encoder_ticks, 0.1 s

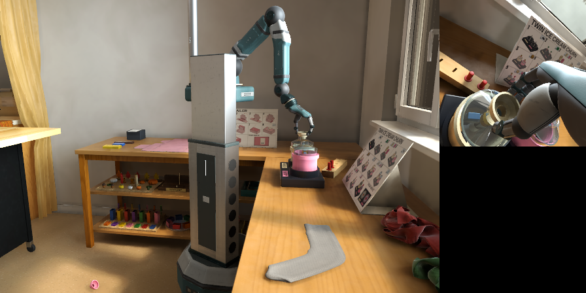R joints 84 41 138 -36 4, 118 -409 971, 4 0 -100, 5 -100 0, 47, tips 16 13 125, 21 77 126, 4 75 125. Torso joints 815. Base. Camera -1430 -1206 1224, 74 65 -19, 66 -75 -1
3007,2512,3613,1643,2090,47,16,13,125,21,77,126,4,75,125,815,0,0,2048

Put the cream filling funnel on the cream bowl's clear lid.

3008,2514,3612,1642,2089,53,16,9,125,21,81,126,4,79,125,815,0,0,2048
